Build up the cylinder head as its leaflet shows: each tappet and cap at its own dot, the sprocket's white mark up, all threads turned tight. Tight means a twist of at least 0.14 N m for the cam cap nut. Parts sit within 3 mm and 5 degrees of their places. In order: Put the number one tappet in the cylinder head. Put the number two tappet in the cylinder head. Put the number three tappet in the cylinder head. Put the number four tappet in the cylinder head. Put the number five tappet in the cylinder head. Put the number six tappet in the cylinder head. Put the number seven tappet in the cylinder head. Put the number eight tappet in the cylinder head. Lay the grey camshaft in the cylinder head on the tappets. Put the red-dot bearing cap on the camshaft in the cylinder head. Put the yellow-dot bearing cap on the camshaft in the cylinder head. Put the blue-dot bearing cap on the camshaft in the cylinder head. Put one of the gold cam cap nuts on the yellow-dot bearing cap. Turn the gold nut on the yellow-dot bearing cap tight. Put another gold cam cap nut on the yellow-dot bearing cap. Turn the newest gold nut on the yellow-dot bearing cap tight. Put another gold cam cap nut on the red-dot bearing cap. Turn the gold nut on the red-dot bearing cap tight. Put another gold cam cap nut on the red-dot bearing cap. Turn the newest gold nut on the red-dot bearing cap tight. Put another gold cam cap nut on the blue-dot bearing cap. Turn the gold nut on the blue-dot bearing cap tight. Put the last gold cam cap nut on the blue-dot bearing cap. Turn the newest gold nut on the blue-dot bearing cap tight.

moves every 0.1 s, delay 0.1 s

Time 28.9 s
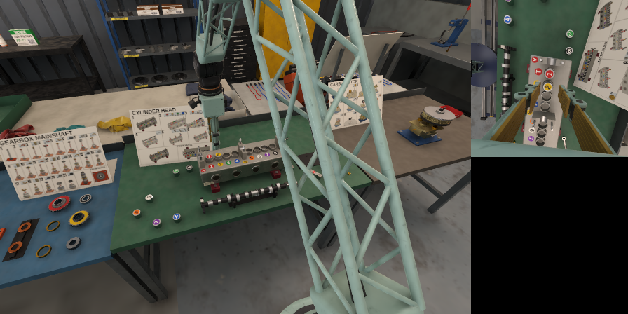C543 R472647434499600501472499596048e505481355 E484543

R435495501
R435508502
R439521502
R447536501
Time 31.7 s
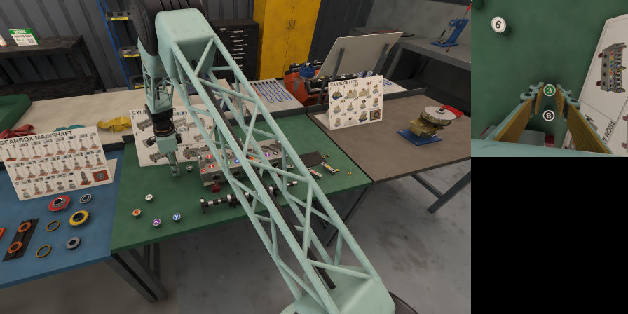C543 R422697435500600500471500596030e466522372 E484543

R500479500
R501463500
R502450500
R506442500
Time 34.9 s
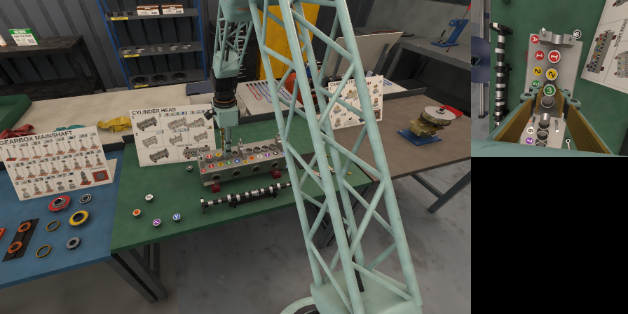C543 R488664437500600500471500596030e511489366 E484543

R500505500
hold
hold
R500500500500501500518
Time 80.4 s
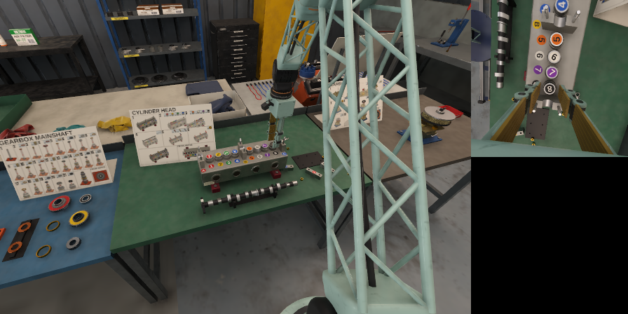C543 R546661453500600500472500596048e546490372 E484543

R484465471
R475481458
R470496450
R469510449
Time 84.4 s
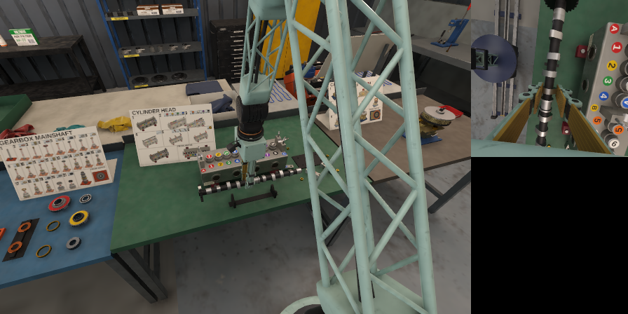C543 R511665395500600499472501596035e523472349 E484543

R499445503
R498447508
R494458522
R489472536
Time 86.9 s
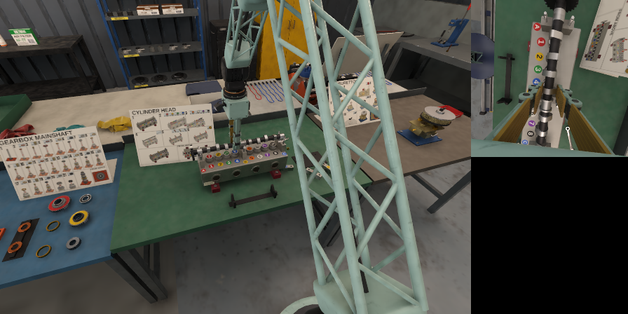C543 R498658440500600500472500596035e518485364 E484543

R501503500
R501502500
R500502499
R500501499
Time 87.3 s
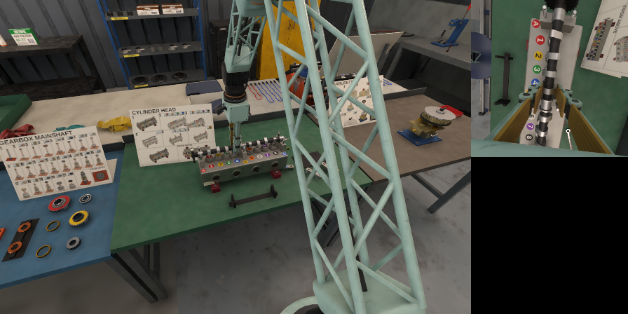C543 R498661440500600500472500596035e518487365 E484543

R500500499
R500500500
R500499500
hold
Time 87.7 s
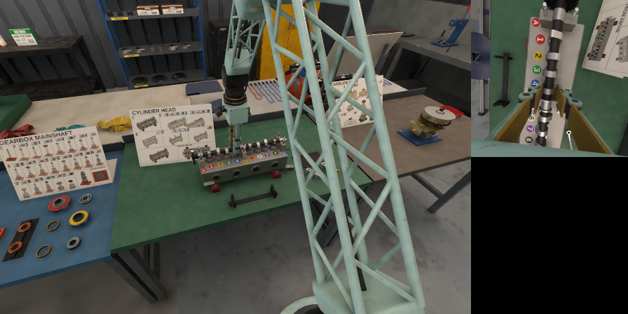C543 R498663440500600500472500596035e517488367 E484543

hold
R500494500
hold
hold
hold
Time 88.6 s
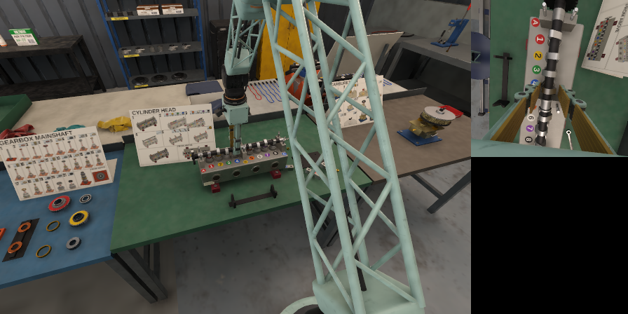C543 R498663440500600500472500596048e517488367 E484543

R500498499
R500491499
R502479499500500500540
R507465499500499500540
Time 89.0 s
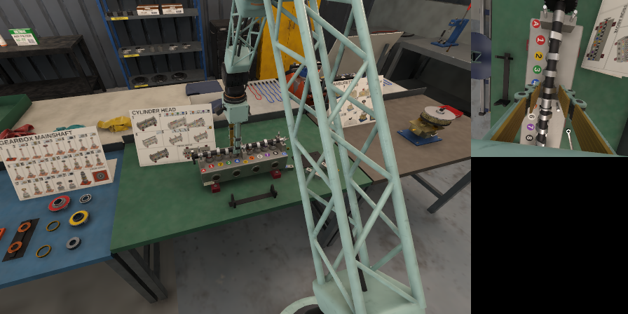C543 R498660440500600500472500596048e518487366 E484543

R519459499499497500540
R538468498499495500540
R554483498499493500536
R562493496499492500500
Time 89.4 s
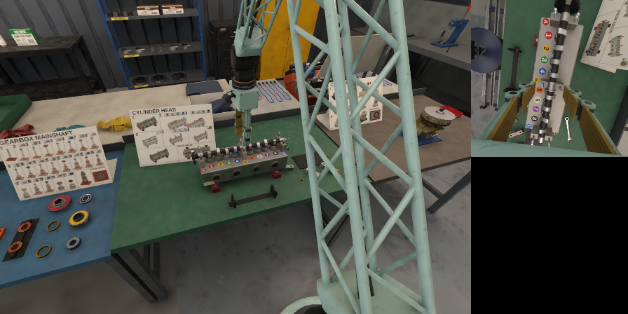C543 R510646440500600500466500594081e524478358 E484543

R564497495499492500500
R564499496499492499500
R564498496499492498500
R563498496500492498500
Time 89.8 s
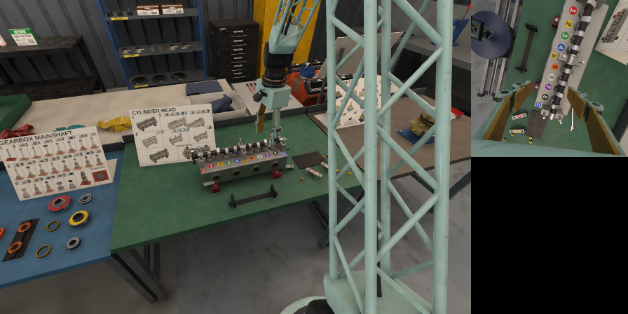C543 R540644438498600500454500589096e544475356 E484543

R563502496500492498500
R562508496500492498500
R561516497500492498500
R557524497500492498500
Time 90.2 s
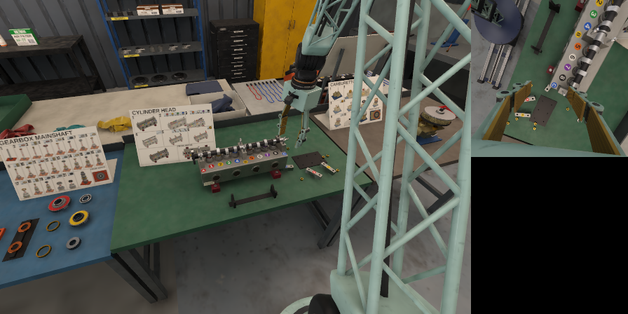C543 R566647436498600500443499582096e558476356 E484543

R553533497500492498500
R547542497500492498500
R542548497500492498500
R536553498500492497500
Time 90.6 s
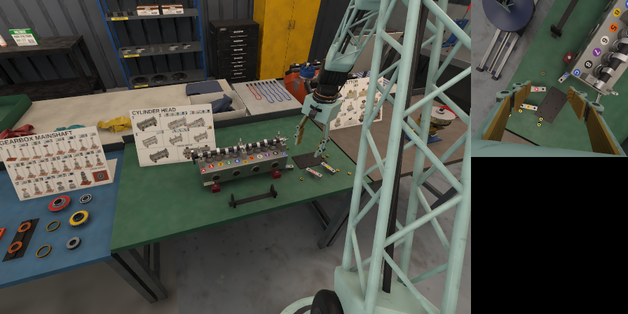C543 R585661435498600499434499575096e569482362 E484543

R531553498501492497500
R527551498501493498500
R522545498501494498500
R513533499501496498500
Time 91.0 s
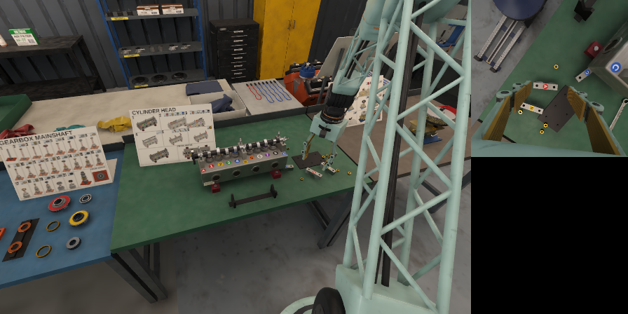C543 R599684434499600499426500567096e582499376 E484543

R505521500501497498500
R501509500
hold
hold
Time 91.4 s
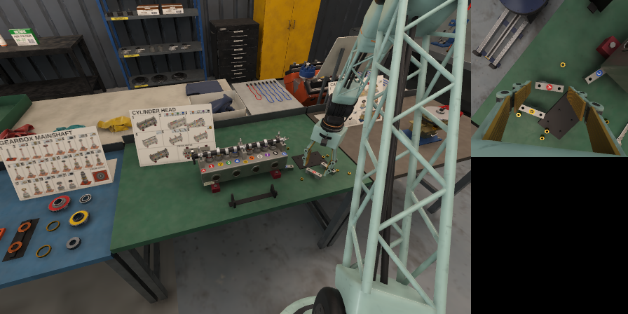C543 R600690434500600499424500565096e584503378 E484543

hold
R500509500
R500517500
R500521500
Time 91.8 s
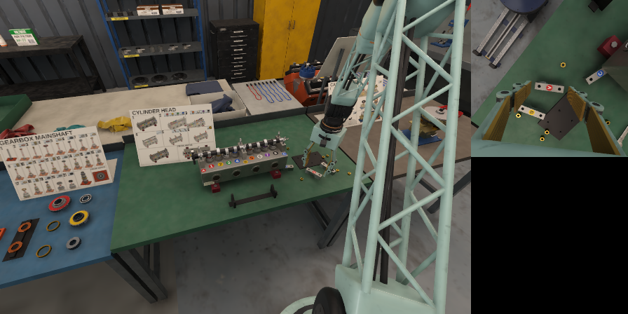C543 R600692434500600499424501565096e583504379 E484543

R500517500501500500475
R500511500
hold
R500499500500500500500
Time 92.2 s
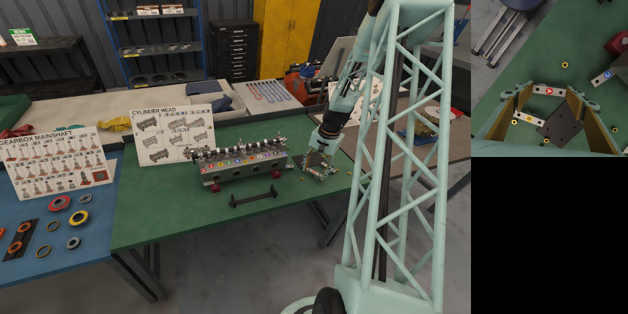C543 R600699434500600500424500565081e585509383 E484543

hold
hold
R500498500
R500490500
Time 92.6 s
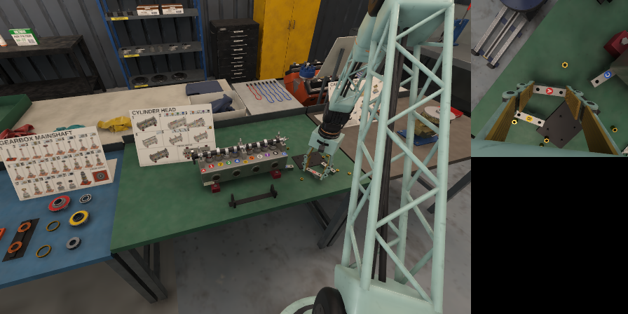C543 R600698434500600500424500565080e585509383 E484543

R499478500500501500500
R495462499500503500500
R489451499499505500500
R478446499499506500500
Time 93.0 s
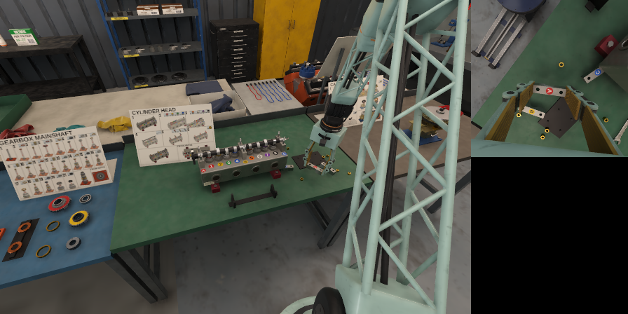C543 R599687434500600501426500567080e583502378 E484543

R468446499499506501500
R461448498499506501500
R458450498498506501500
R454455498498506501500
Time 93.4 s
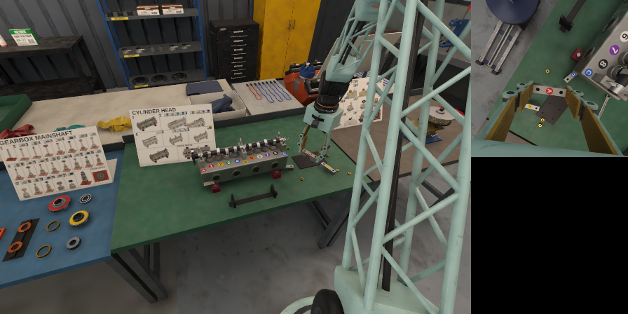C543 R585664434501600502432499574080e571486366 E484543

R451459498498506501500
R446466497499506501500
R442474497499506502500
R438483498499506502500
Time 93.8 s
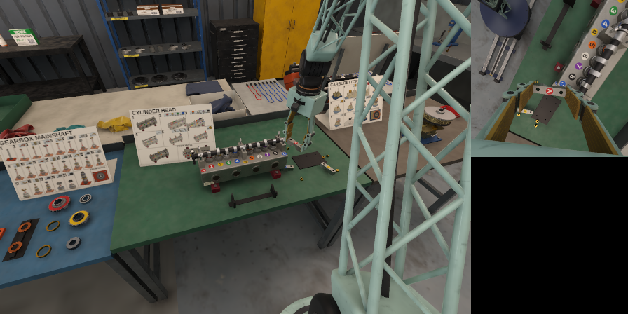C543 R563647432502600501440500580080e557475355 E484543

R436489498499506502500
R434495498499506502500
R434500497499506502500
R435503497500506502500
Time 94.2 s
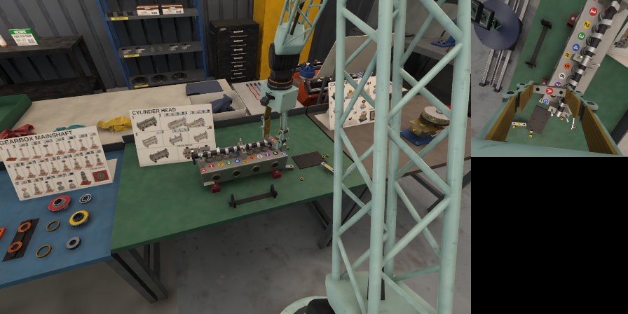C543 R533643431502600500448501586080e538472351 E484543

R434503497500506502500
R434501497500506502500
R434502497500506503500
R434503497500507503500
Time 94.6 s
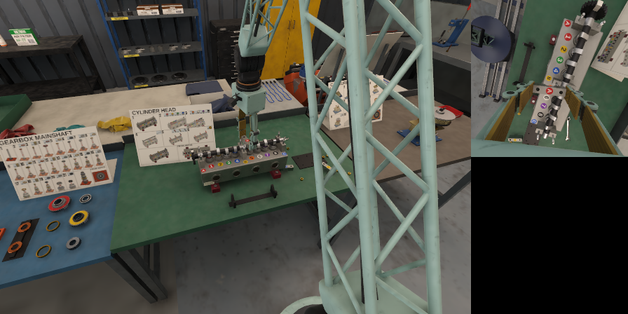C543 R508644430502600500456501590080e526473351 E484543

R434503497500506502500
R434503497500506502500
R435502498500506502500
R439502497500506502500
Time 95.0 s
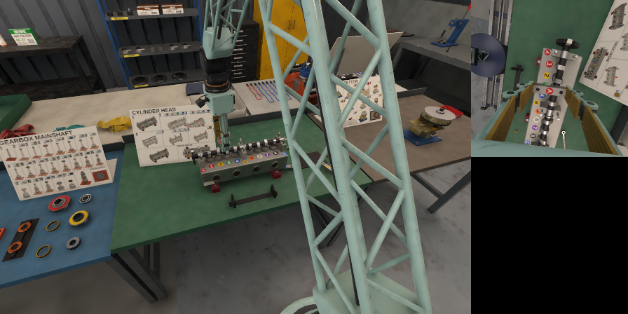C543 R480645429502600500465501594080e511476351 E484543

R445505498500505502500
R459507498500504503500
R474508499
R488505500500501503500
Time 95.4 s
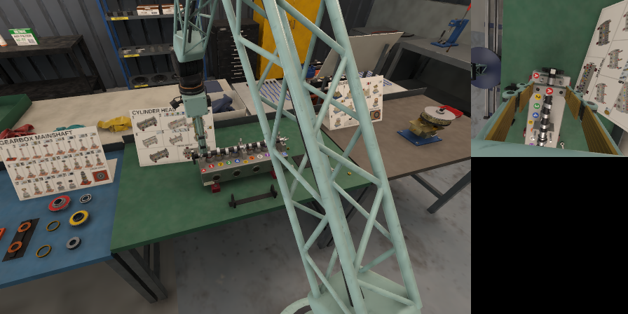C543 R460646428502600500471501596080e498481351 E484543

R497502500
hold
hold
R500504501
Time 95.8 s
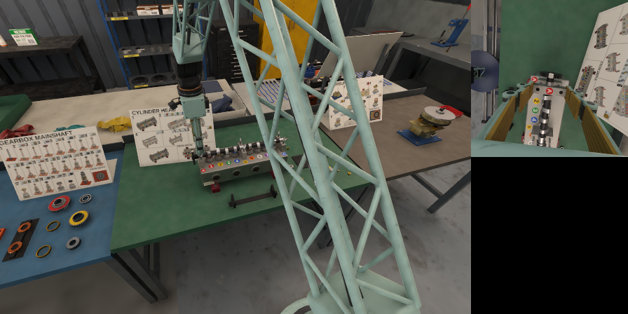C543 R458647428499600500472500596080e497481352 E484543

R500508501
R500511501
R500511500
R500512500
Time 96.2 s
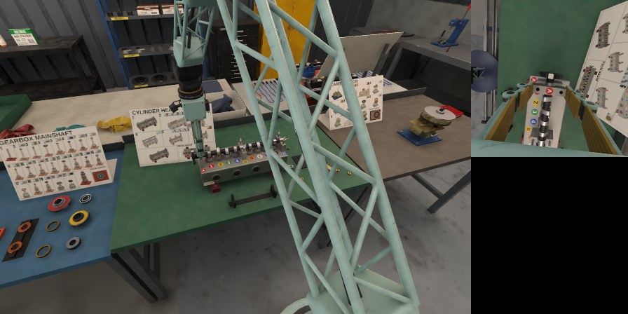C543 R458651428500600500472500596080e497483353 E484543

R500514500
R500514500
R500512500
R500507500
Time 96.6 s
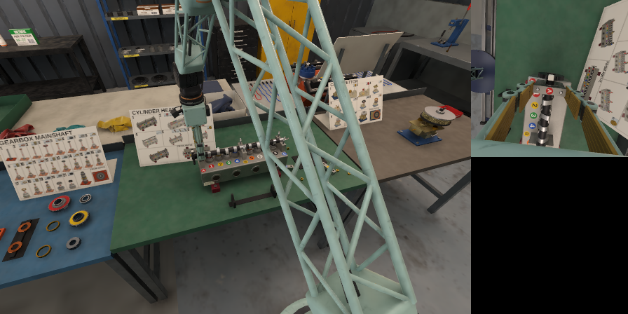C543 R458657428500600500472500596080e495486356 E484543

hold
hold
R500501500
R500501500500500500513
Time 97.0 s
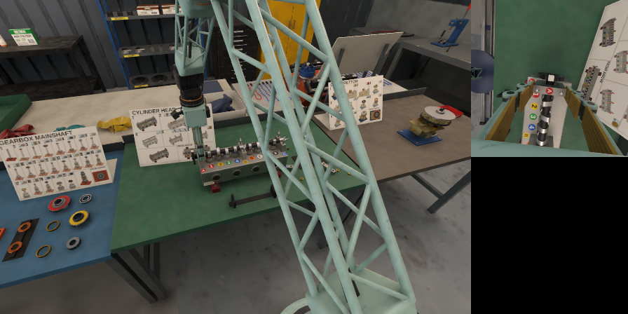C543 R458658428500600500472500596080e495487357 E484543

hold
hold
R500500499
R500498499
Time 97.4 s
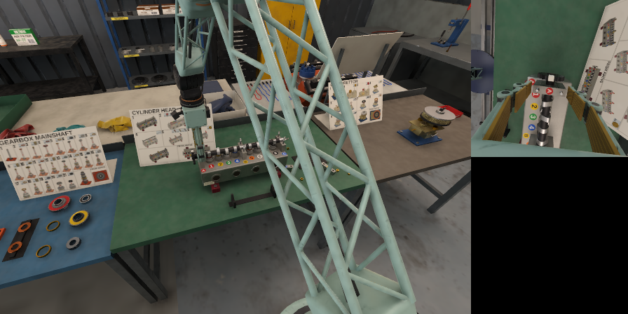C543 R458658428500600500472500596094e495487357 E484543

R500490500
R503480501
R517471502500499500500
R534470503500498500503
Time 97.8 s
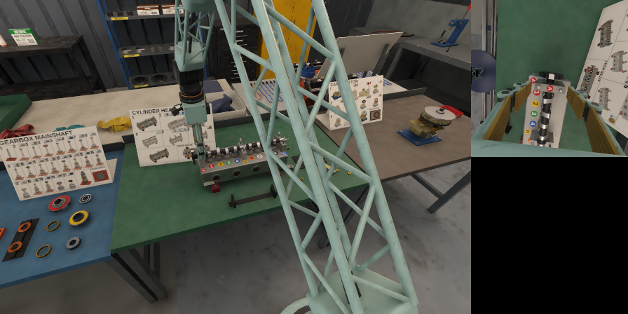C543 R461650428500600500471500596094e498482353 E484543

R552480504500498500500
R561493506500497500500
R565499507499497499500
R566500506499497499500
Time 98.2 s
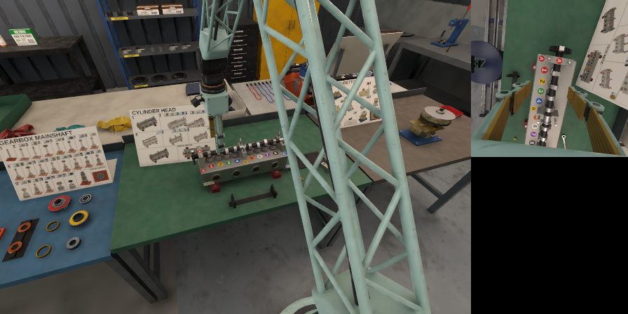C543 R482645430499600501467499595097e509477351 E484543

R566499506500497499500
R567499507500497498500
R566499506500497498500
R565500506499497498500
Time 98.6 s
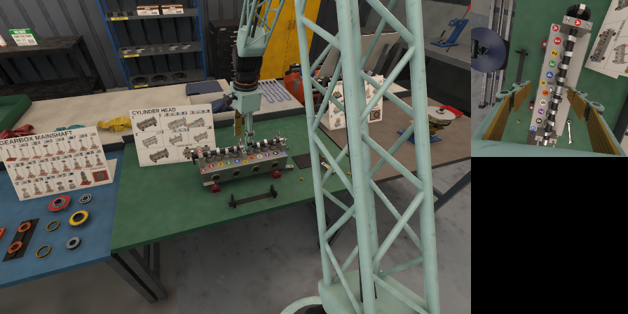C543 R510645433498600500463499593097e525474353 E484543

R566500506500497498500
R566500506500496497500
R566500506500496497500
R566500507500497498500
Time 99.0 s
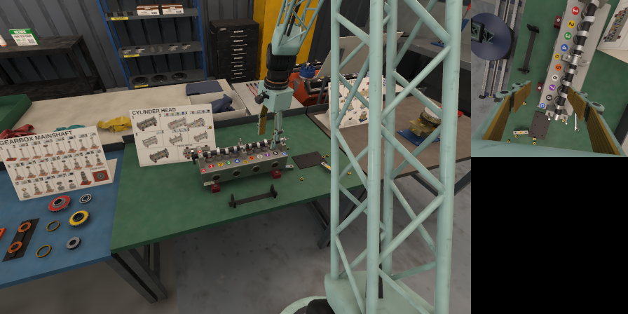C543 R538644435498600500458499591097e541474354 E484543

R566503506500497498500
R565508506500497498500
R563514507500497497500
R563520507500497497500
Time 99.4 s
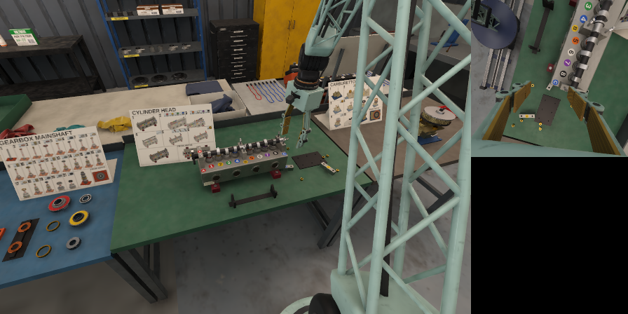C543 R566646438498600500453499589097e557476356 E484543

R561527506501497498500
R557533506501497498500
R554538505501497498500
R551542505501497497500
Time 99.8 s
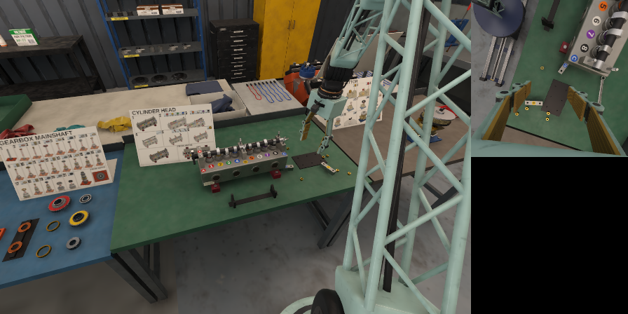C543 R591658440498600499449500586097e572484364 E484543

R550544505501497497500
R547545505501497498500
R544545505501497498500
R538542504502497498500
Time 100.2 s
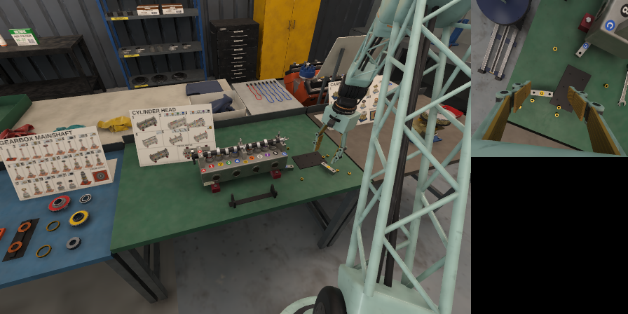C543 R612677442498600499445500584097e587498373 E484543

R525534503
R513524501501499498500
R504513501
hold
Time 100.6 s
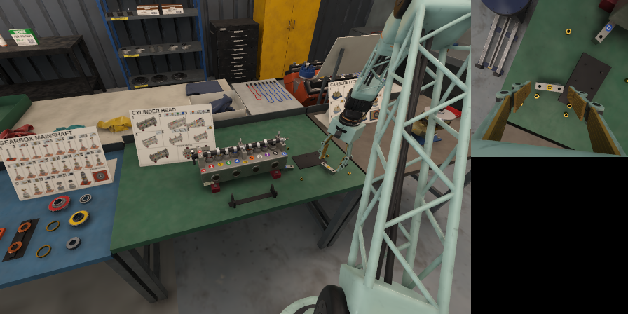C543 R622690443498600499443500582097e597509379 E484543

R499500500501500498500
hold
hold
R500509501
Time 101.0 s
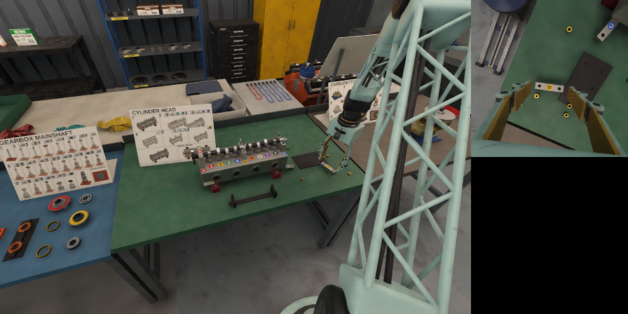C543 R622690443500600500443500582097e596510379 E484543

R500517501
R500521500
R500517500501500500473
R500510500
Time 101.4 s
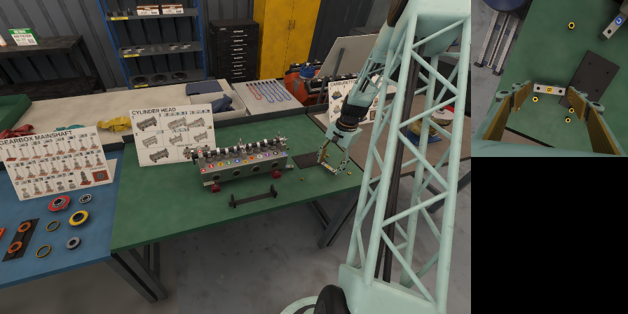C543 R622697443500600500443500582097e597515382 E484543

hold
R500500500
hold
hold
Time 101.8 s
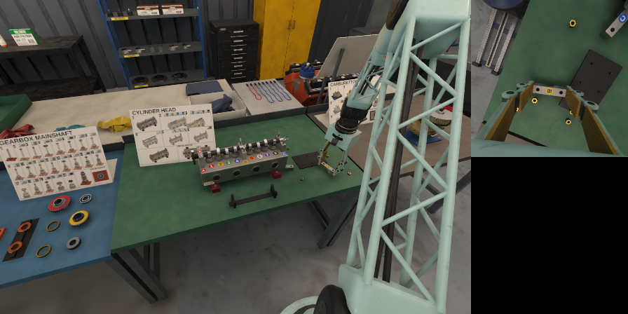C543 R622698443500600500443500582081e597515383 E484543

R500498500
R500490500
R499479500500501500500
R494464500499502500500
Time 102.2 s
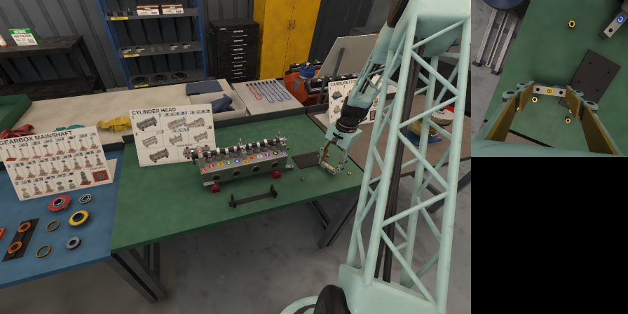C543 R622694443500600501443499582080e597512381 E484543

R487453500499503500500
R474449499499504500500
R463451499499504500500
R456454500499504501500
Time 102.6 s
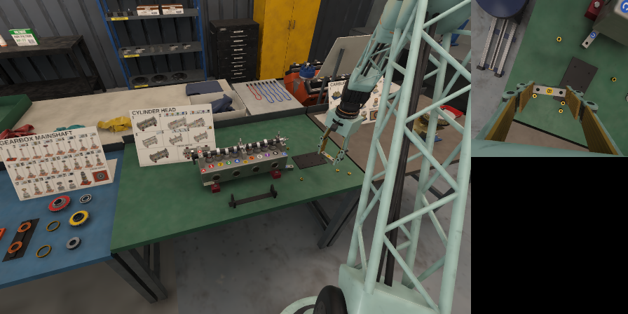C543 R614676443501600502447499585080e590501374 E484543

R453456499498504501500
R452458500498504501500
R449459500498504502500
R447464500499504502500
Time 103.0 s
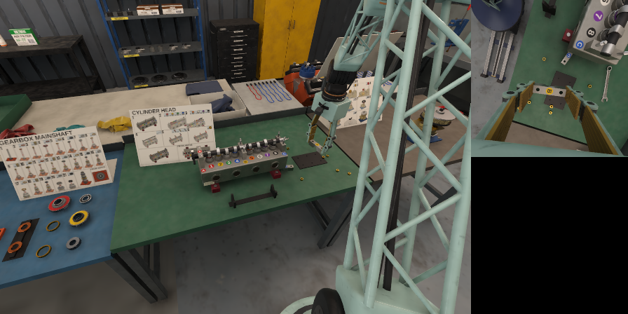C543 R591655443501600501453500588080e572484364 E484543

R444469500499504502500
R441476500499504501500
R439482500499504501500
R437490500499504502500
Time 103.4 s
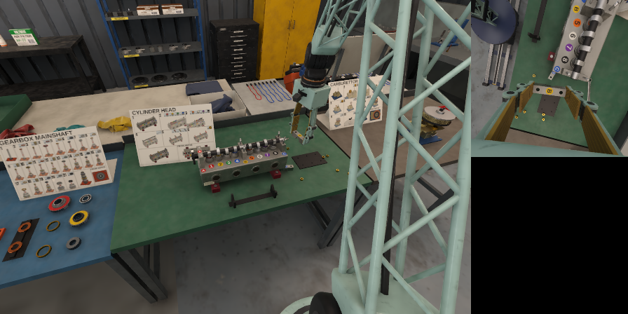C543 R570645443502600501458500591080e560478359 E484543

R436495499499504502500
R435500499500504502500
R435503499500504502500
R436504500500504502500
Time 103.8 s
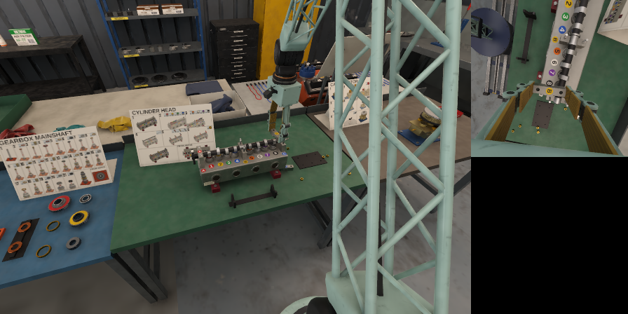C543 R542643442502600500464500593080e545476358 E484543

R436505500500504502500
R439505499500504502500
R446505499500503502500
R460506500500502502500
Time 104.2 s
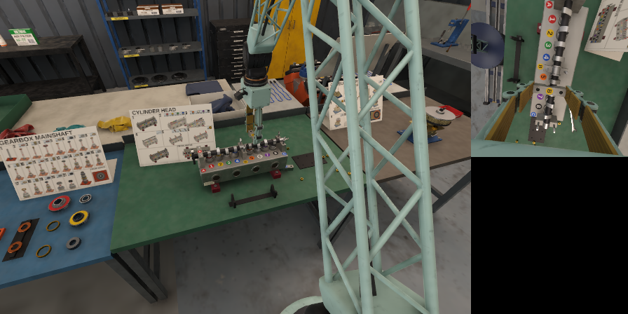C543 R516645442502600500470501595080e530478358 E484543

R475508501500502502500
R489506500
hold
hold
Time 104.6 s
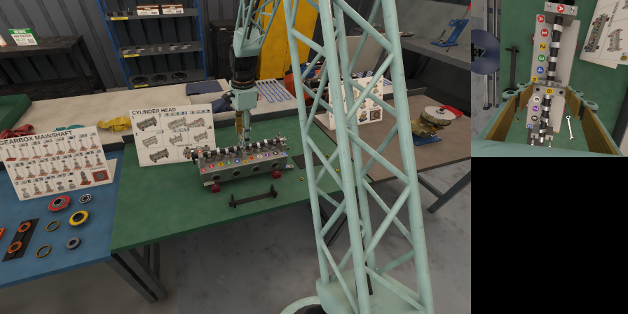C543 R507647442501600500472500596080e524480360 E484543

R501500501500500501500
hold
hold
R499504500
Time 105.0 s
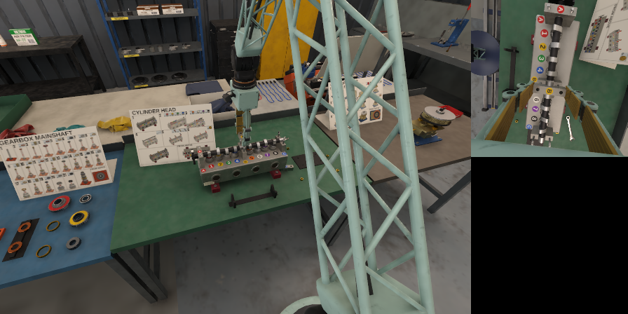C543 R507647442500600500472500596080e524480360 E484543

R499508500
R499510500
R500510499
R500511499
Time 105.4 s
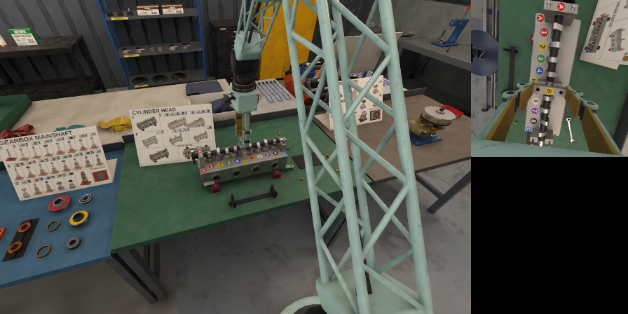C543 R507651442500600500472500596080e524482361 E484543

R500513500
R500513501
R500513500
R500508500
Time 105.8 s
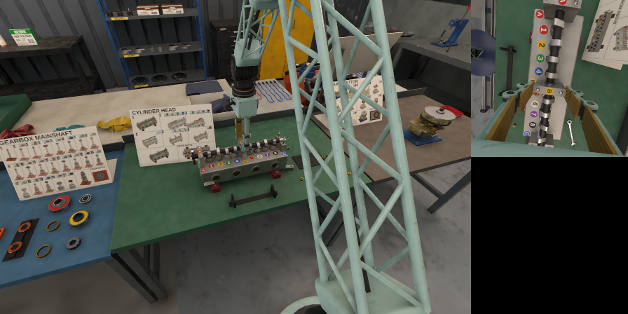C543 R507657442500600500472501596080e523485365 E484543

hold
hold
hold
R500501500500500500513
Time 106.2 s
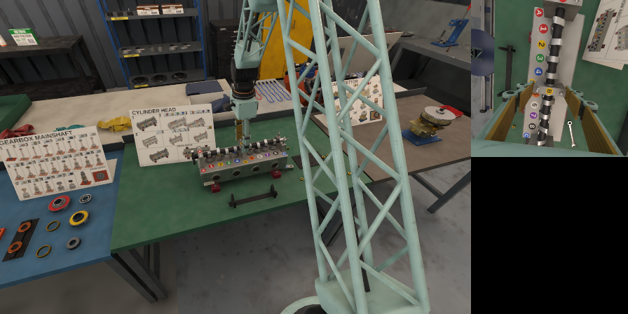C543 R507658442500600500472500596080e523485365 E484543

hold
hold
hold
R500498500
